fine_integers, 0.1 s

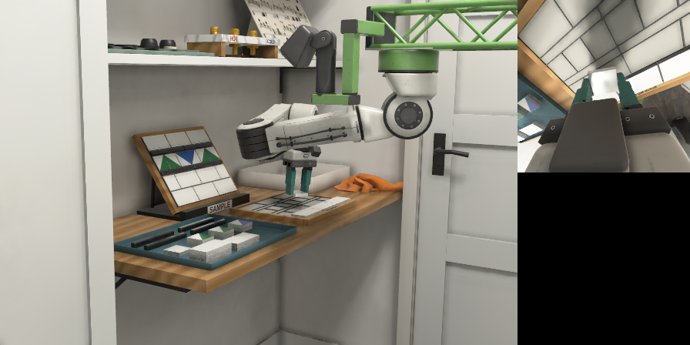R 742 -170 77, 7 4 -100, -31 -95 -6, 48. Base. Camera -282 1457 438, 58 -80 -16, -81 -58 1
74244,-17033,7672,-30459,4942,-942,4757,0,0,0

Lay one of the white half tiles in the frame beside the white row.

74266,-22701,7734,-30665,3064,-1075,3759,-2,-6,2
